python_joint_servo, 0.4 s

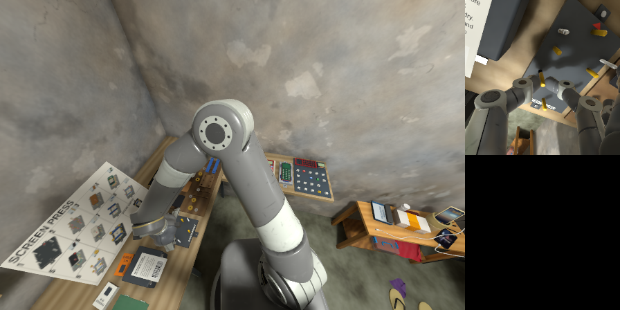R joints -31 37 44 125 -66 43 93, 233 414 66, 9 3 -100, 97 21 10, 4, tips 0 -14 176, 30 111 168, 0 13 178, -30 111 168. Torso joints 764. Base. Camera 19 153 831, 67 -3 -74, -5 -100 0
arm.servo_j([-0.549, 0.641, 0.776, 2.177, -1.148, 0.747, 1.624])
arm.gripper.move(0.004)
arm.move_thumb(0.000, -0.014, 0.176)
arm.move_index(0.030, 0.111, 0.168)
arm.move_middle(0.000, 0.013, 0.178)
arm.move_ring(-0.030, 0.111, 0.168)
torso.move(0.764)
base.move(0.000, 0.000, 0.000)

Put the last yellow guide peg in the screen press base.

arm.servo_j([-0.548, 0.663, 0.766, 2.175, -1.152, 0.727, 1.628])
arm.gripper.move(0.000)
arm.move_thumb(0.000, -0.011, 0.174)
arm.move_index(0.030, 0.111, 0.167)
arm.move_middle(0.000, 0.006, 0.176)
